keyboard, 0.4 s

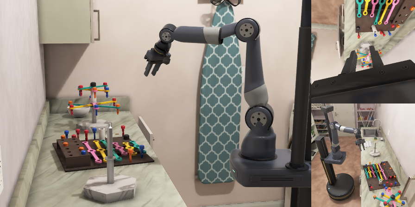R -24 242 1980, -36 83 43, -77 0 -64, 34. Base. Camera 633, 0 19 98, 100 0 0

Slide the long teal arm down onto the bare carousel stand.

B 70 -41 0.1
